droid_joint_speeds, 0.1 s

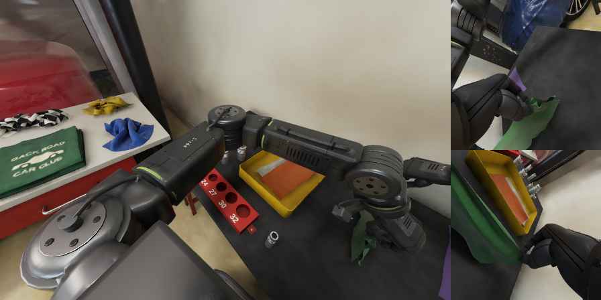R joints 91 51 -90 85 104 -52 -52, 621 -211 142, 33 -9 -94, 26 96 0, 0, tips 13 35 104, 14 48 105, 6 38 54, -8 36 49, -18 34 44. L joints 88 10 -86 102 83 -55 -16, 404 -162 142, 25 -6 -97, 26 97 0, 0, tips 11 -31 104, 14 -44 104, 6 -38 53, -9 -36 47, -18 -35 42. Torso joints 594. Base. Head 36 44. Camera 121 47 518, 58 43 -69, 59 -81 0

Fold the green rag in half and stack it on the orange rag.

[0.10, -0.01, 0.06, 0.00, 0.02, -0.13, 0.06, 1.00, 0.000, 0.000, 0.000, 0.000, 0.000, 0.000, 0.000, 0.000, 0.000, 0.000, 0.000, 0.000, 0.000, 0.000, 0.000, 0.09, 0.03, 0.11, 0.01, 0.13, -0.10, -0.03, 1.00, 0.000, 0.000, 0.000, 0.000, 0.000, 0.000, 0.000, 0.000, 0.000, 0.000, 0.000, 0.000, 0.000, 0.000, 0.000, 0.000, 0.000, 0.000, 0.00, 0.00, 0.00]
